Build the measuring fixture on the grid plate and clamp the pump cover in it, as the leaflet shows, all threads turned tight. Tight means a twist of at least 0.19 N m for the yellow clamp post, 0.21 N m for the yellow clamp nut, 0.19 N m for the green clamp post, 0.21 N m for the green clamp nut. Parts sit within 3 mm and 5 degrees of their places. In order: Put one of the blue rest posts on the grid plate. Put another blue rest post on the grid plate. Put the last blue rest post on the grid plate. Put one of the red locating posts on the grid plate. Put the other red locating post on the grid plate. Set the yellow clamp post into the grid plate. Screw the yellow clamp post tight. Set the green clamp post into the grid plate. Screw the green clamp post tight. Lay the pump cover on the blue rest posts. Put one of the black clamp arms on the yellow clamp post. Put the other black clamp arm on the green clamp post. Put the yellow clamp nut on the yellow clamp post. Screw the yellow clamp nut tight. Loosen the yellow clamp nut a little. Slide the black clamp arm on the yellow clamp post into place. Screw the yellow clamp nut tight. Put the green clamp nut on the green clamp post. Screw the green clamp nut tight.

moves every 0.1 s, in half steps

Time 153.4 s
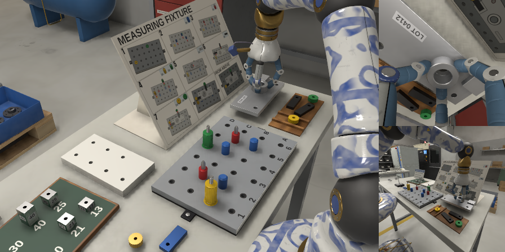C537 R553628481500600500536500593037t500475645i523514646m476513645e567546404

R490418475500470500500
R487426465499456502500e514464469
R485442458499450502500
R484456456500448500500
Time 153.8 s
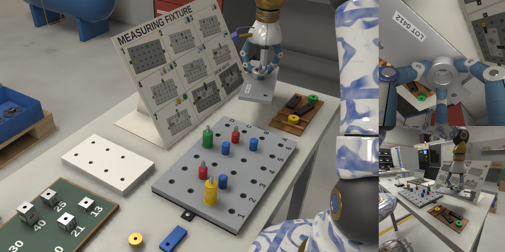C537 R550614473500600501505499600037t500475645i523514646m476513645e568538397

R483468453498448499500t500526486m534483479
R483474453498448499500
R483480453499448502500
R483484453499448502500
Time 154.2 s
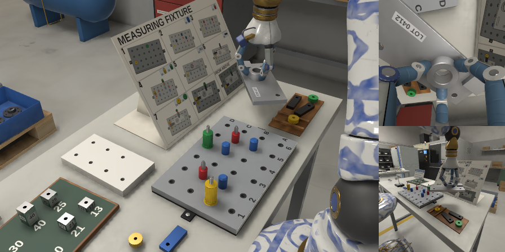C537 R546610463500600501466499594037t500475645i524513646m477513645e569531388

R482488455498448499500
R484490458498448499500
R484492456499448502500
R484494456499448502500
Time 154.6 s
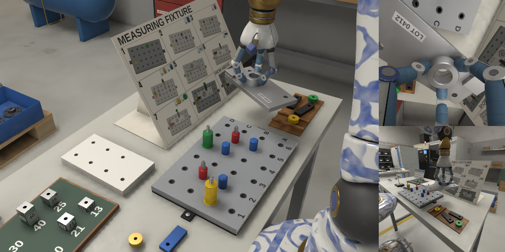C537 R543609454499600501433499574037t500475645i524513646m477513645e570527381

R485494458500448500500
R485494460498448499500
R485494458498448499500
R485496458500448500500e506488477
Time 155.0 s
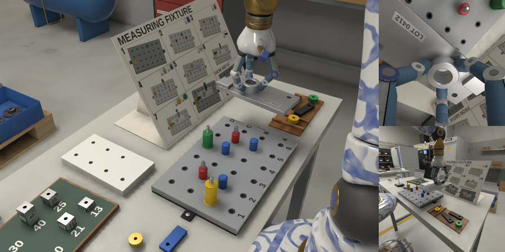C537 R539609445500600500410500544037t500475645i524513646m477513645e570523375

R485496460500448500500
R485494458500448500500
R484494458500448500500
R484494458500448500500
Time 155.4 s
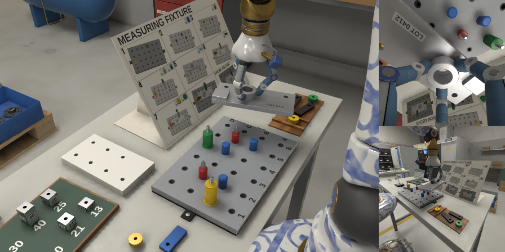C537 R536609436500600501400500506037t500475645i524513646m477513645e571520369

R485496458500446500500
R485494458500448500500
R484494458500448500500
R484494456500448500500
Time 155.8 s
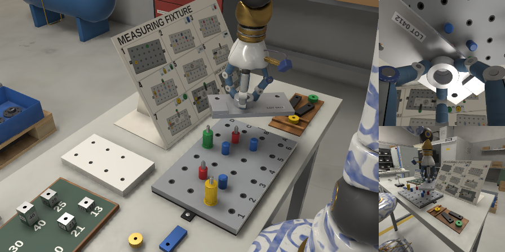C537 R533609428500600501405500468037t500475645i524513646m477513645e569518362

R483496453500448500500m533484479
R481496453500448500500
R481496453500448500500
R481496448500446500500
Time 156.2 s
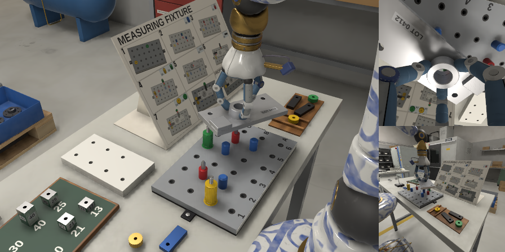C537 R529609418500600500425500434037t500475645i524513646m477514645e566516353

R480498444500446500500
R477500440500448500500
R477504440500452500500
R478510443500458500500
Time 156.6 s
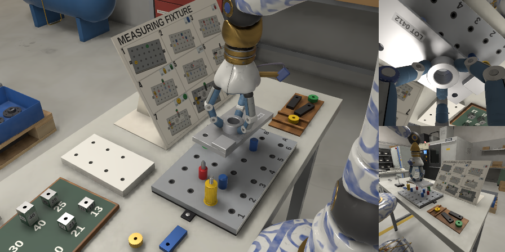C537 R524611405500600500454500411037t500475645i524513646m477514645e561515342

R486518463500472500500
R494524483500486500500
hold
R500502500
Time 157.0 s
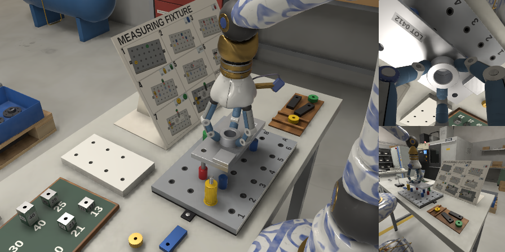C537 R523615401500600500462500407037t500475645i524513646m477514645e560515340

hold
hold
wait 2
R501498498
hold
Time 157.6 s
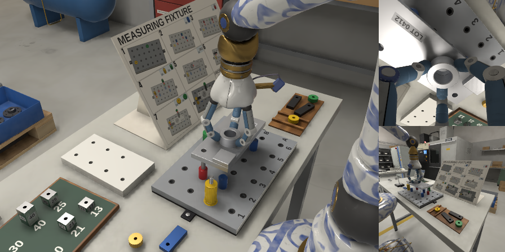C537 R523615401500600500462500407037t500475645i524513646m477514645e560515340

hold
hold
R502496501500502500500
R502500501503506499500
R502502501503506497500
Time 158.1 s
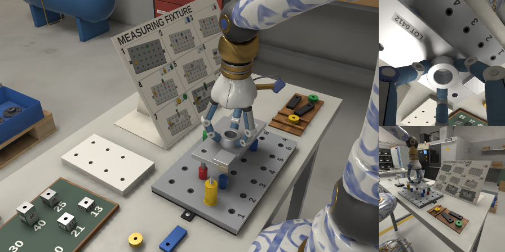C537 R523616401500600500460501408037t500475645i524513646m477514645e560515340

R500504500
R500506500
R500508500
R500508500
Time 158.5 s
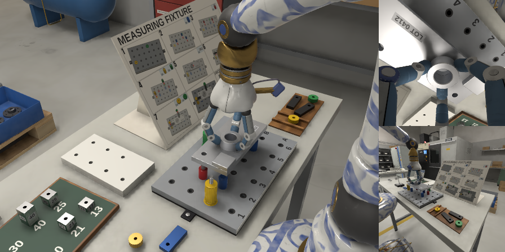C537 R523618401501600501459502409037t500475645i524513646m477514645e561515342

R500508500
R500508500
R500508500
R500506500
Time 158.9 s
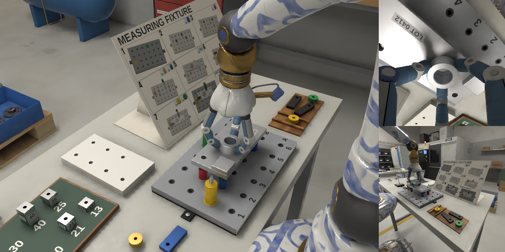C537 R523620401501600501459502409037t500475645i524513646m477514645e561515344

R500506500
R500508500
R500508500i465481477m533483480
R500508500
